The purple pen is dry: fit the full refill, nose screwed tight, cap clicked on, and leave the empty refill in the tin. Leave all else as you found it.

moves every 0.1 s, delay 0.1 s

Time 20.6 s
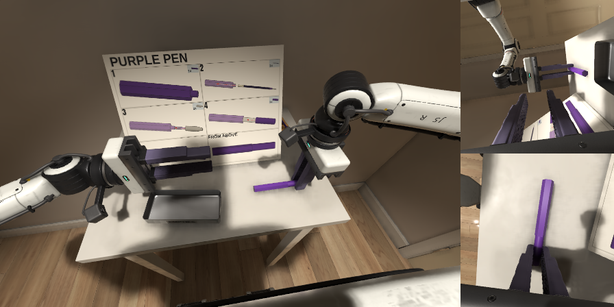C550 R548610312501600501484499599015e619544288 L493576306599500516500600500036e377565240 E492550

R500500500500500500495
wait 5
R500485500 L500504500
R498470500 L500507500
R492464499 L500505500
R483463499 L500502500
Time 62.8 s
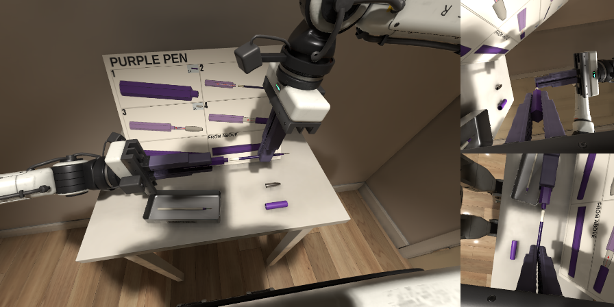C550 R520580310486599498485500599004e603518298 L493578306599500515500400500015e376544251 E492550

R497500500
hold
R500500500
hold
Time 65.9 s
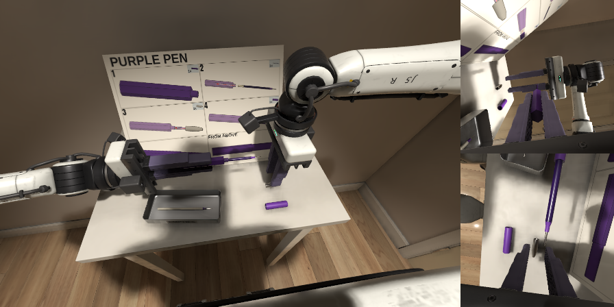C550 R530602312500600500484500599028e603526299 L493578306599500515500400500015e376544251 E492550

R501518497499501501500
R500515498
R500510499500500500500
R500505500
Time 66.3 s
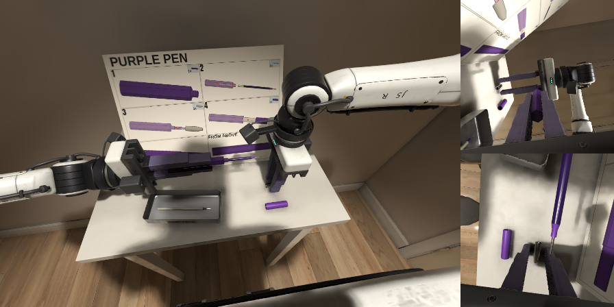C550 R530609311499600500486500599028e604530300 L493578306599500515500400500015e376544251 E492550

hold
hold
R500500500500500500479
hold
hold
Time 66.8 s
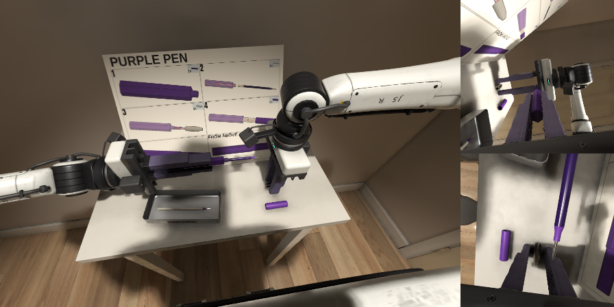C550 R530611311500600500485500599028e604530300 L493578306599500515500400500015e376544251 E492550

hold
hold
hold
hold
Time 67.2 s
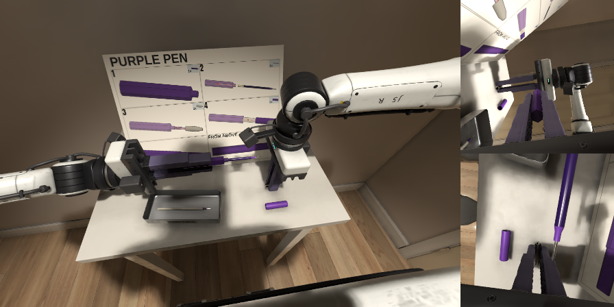C550 R530611311500600500485500599011e604530300 L493578306599500515500400500015e376544251 E492550

R500500500500500500504
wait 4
R500485500
R500470500501500500500
R499462500504500500500
R498459501507500501500
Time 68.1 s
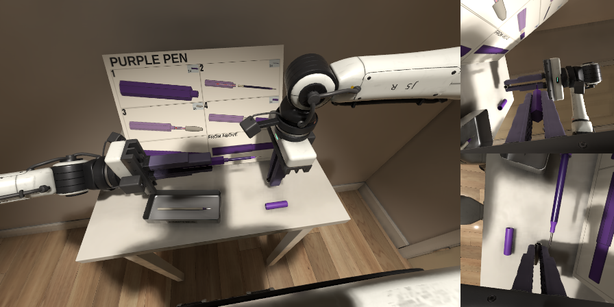C550 R530602311499600502485498599011e604527299 L493578306599500515500400500015e376544251 E492550

R497455503512500502500e503475491
R495455503515500502500e502473491
R490467500511500501500e494479497
R486482499506500500500
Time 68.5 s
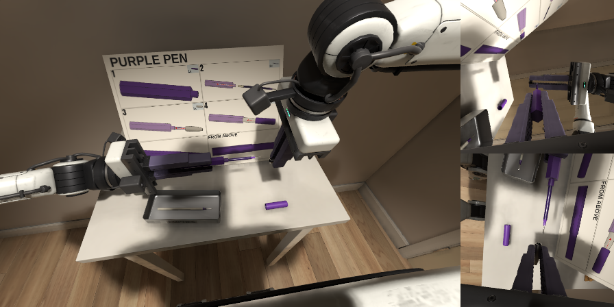C550 R528583312496598520486479597011e606517296 L493578306599500515500400500015e376544251 E492550

R490493500503500500500
R496498500
hold
R500500500
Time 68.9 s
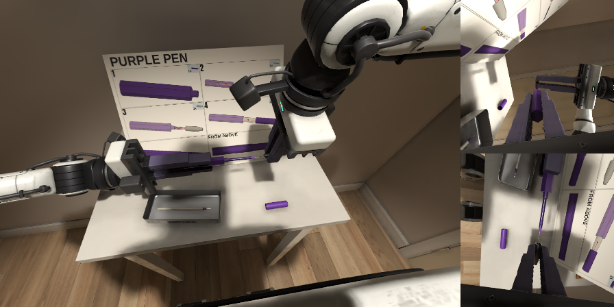C550 R525579311496597524486476596011e602513296 L493578306599500515500400500015e376544251 E492550

R499500500
R495500499
R490500497
R483500497
R478500497
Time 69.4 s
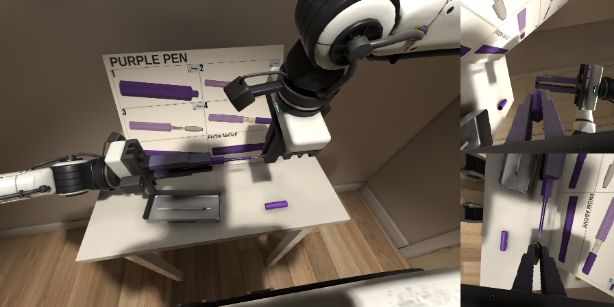C550 R523579310496597524486476596011e600513298 L493578306599500515500400500015e376544251 E492550

R477500497
R477500497
R477500497
R478500497
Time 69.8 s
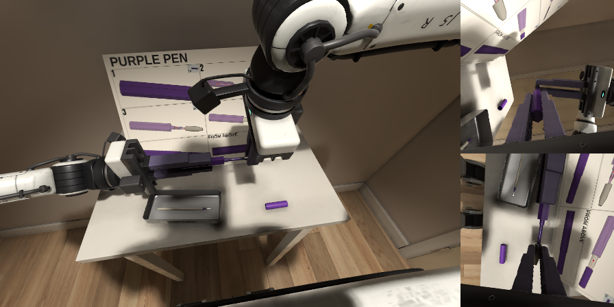C550 R513579309497597524486476596011e589511302 L493578306599500515500400500015e376544251 E492550

R485500498
R492500499
R495500500500500501500
R496500500
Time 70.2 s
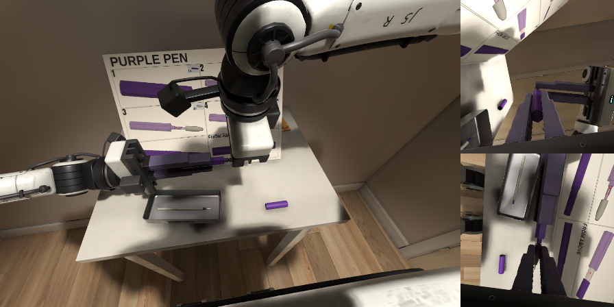C550 R506579308497597524486476596011e582510304 L493578306599500515500400500015e376544251 E492550

hold
hold
R500500500
hold
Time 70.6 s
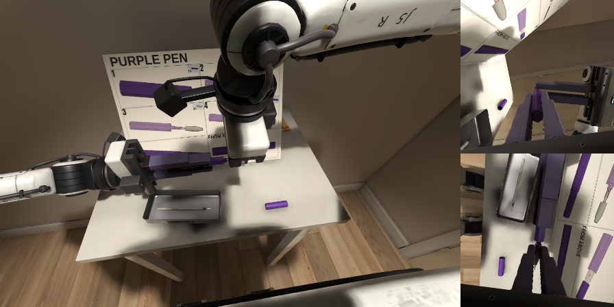C550 R505579308496597524486476596011e581510304 L493578306599500515500400500015e376544251 E492550

hold
R499500500
R498500499
hold
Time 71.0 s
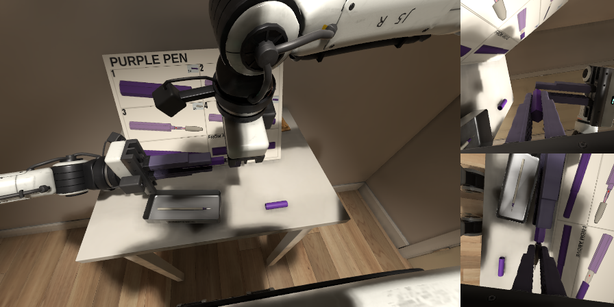C550 R504579308496597524486476596011e581510304 L493578306599500515500400500015e376544251 E492550

R499499500
R498500500
L500500500504500501500
R498500499497500500500 L500500500523500503500
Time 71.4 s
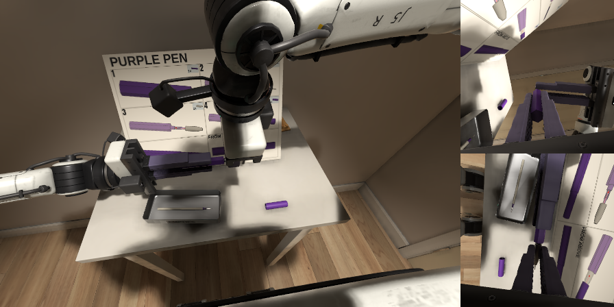C550 R504579308497597524486476596011e580510304 L493578306599500515500400499015e376544251 E492550

R498499499495500500500 L501500500543500506500
R498500500494499500500 L501500500552500507500
R499500499494499500500 L501500500554500507500
R499500499494500499500 L501500500554500507500
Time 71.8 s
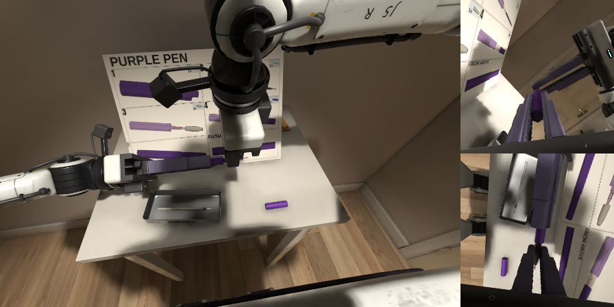C550 R504579308497599517485483597011e580511304 L492578306599500515509421439015e376548248 E492550

R499500499494500499500 L501500500554500508500
R499500499494500500500e499500500 L501500500554500508500
R499500500495500500500 L502500500554500507500
R499500500495500499500 L501500500554500507500e501511496
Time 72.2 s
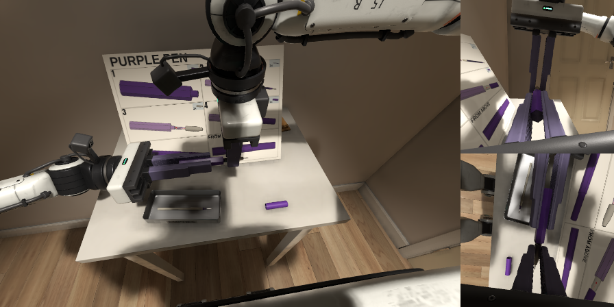C550 R504579307498600508485492599011e580512305 L492578306599500515515493401015e375554245 E492550

R498500499494500499500 L501500500554500507500
R499500499494500500500 L501500500554500508500
R499500499494500500500 L502500500554500508500
R499500500494500499500 L502500500554500507500
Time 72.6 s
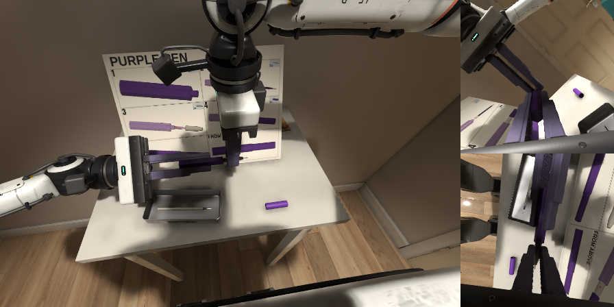C550 R504579307500600499485501599011e579513306 L492578306599500515511570429015e376559243 E492550

R499500500494500499500 L501500500554500507500
R499500500495500500500 L501500500554500507500
R499500499495500500500 L502500499553500507500
R499500499494501499500 L502501499553500507500
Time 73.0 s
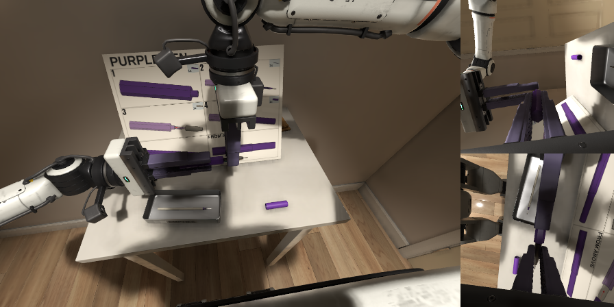C550 R504579307501600491485509598011e578515306 L492578306599500515499600504015e377566240 E492550

R499500499494501499500 L501501500554500507500e505513495
R499500500494500500500 L502500500554500507500
R499500500494500500500 L502500500553500507500
R499500499494501500500 L501501500553500507500
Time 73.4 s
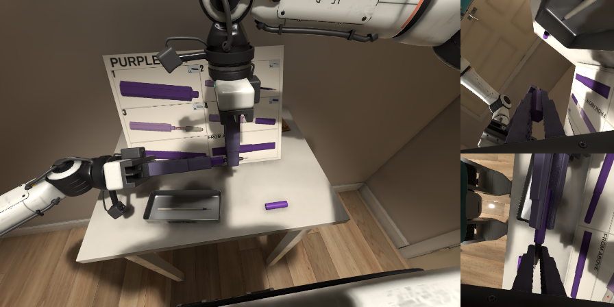C550 R504580307503598481485519597011e576517307 L492578306599500515488564576015e379572237 E492550

R498500500495500500500 L501500500554500507500
R499500500495500500500 L502500500554500507500e507515495
R499500499494500500500 L502500500554500507500
R499500499494500499500 L502500500553500507500
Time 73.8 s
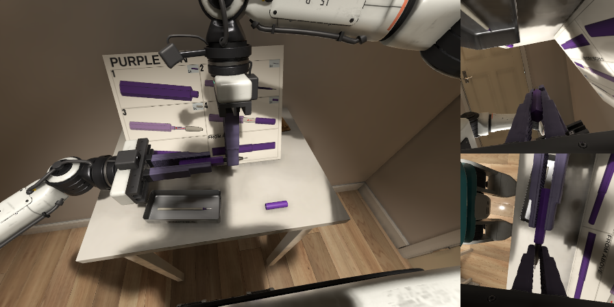C550 R504579307504596473486527595011e574519308 L492578306599500515485486598015e382579234 E492550

R498500499494500499500 L501500500553500507500
R499500499494500500500 L501500500554500507500
R499500499495500500510 L502500500550500507500e511515496
R499500499497500500507 L502500500530500504500
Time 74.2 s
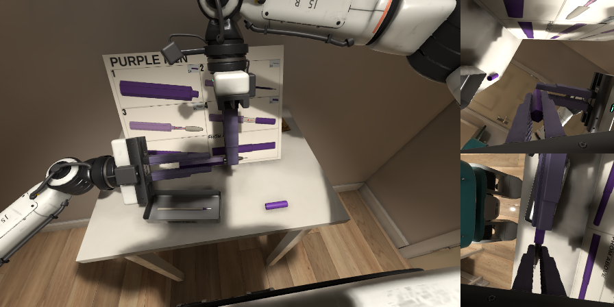C550 R504579307506593465486536592011e572521309 L492578306599500516491418556015e387586232 E492550

L501500500510500501500
hold
hold
hold
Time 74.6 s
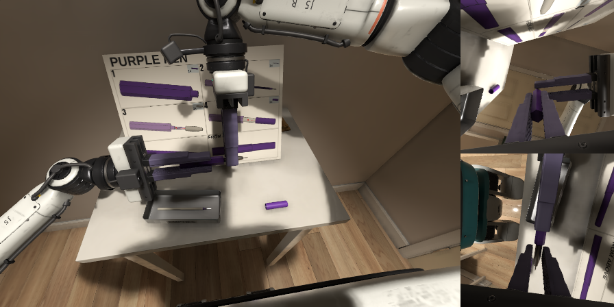C550 R503579307506593463486537592018e571522309 L493578306599500516493409540015e388588231 E492550

L501500499496500499500
R501500500502500500500 L501500499477500497500
R501500500505500500500 L500500500457500494500
R500500500506500501500 L499500500448500493500
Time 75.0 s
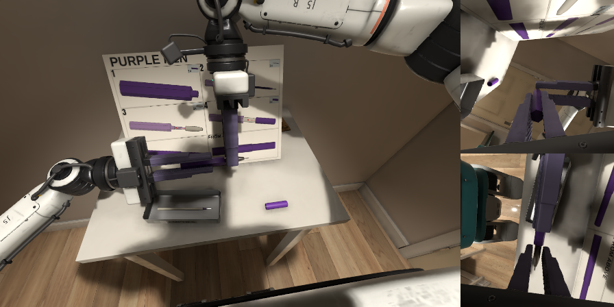C550 R503579307505594465486535593018e571521309 L493578306599500516490422562015e387587231 E492550

R500500501506500501500 L499500500446500493500e488482507
R500500501505500501500 L500500500447500492500
R500500501505500501500 L500500500447500492500
R500500500506500501500 L500500500447500493500
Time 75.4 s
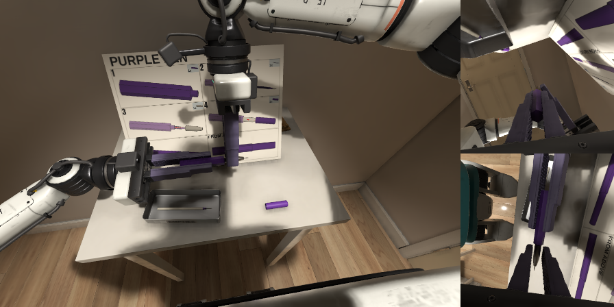C550 R503579307504596474485527595018e573519308 L493578306599500515485494599015e383580234 E492550

R500500500506500501500 L500500501447500493500e492482507
R500500500506500501500 L500500500446500492500
R500500500505500501500 L500500500446500493500
R501500500505500500500 L500500500447500493500
